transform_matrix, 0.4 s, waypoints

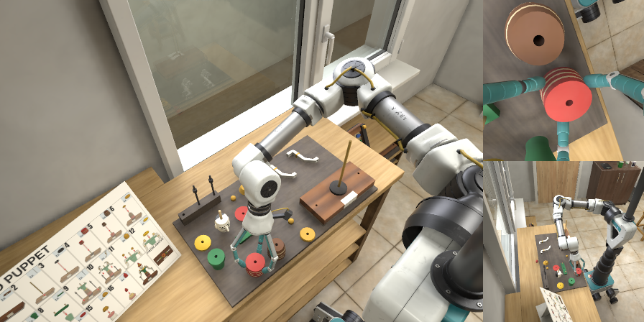R 365 85 40, -16 26 -95, -48 82 31, 52, tips 0 -31 198, 29 16 199, -29 16 199. Base. Camera 67 329 950, 51 -40 -76, -68 -73 -7
matrix: -0.865 -0.477 -0.158 0.365 -0.502 0.823 0.265 0.085 0.004 0.308 -0.951 0.040; gripper: 0.052; thumb: 0.000 -0.031 0.198; index: 0.029 0.016 0.199; middle: -0.029 0.016 0.199
base: 0.000 0.000 0.000

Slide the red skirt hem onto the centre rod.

matrix: -0.865 -0.477 -0.158 0.365 -0.502 0.823 0.265 0.072 0.004 0.308 -0.951 0.082; gripper: 0.037; thumb: 0.000 -0.018 0.195; index: 0.010 0.006 0.194; middle: -0.010 0.006 0.193
